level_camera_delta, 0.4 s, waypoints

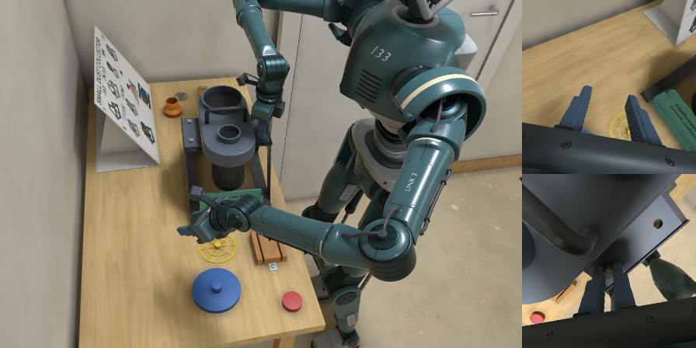R 62 861 997, -4 100 2, 38 0 93, 12. L -109 899 700, -61 69 39, 53 0 85, 45. Base. Camera 1084, 5 72 70, 100 -6 0

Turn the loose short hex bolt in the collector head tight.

R500499500498542501515 L500499500 B500500500
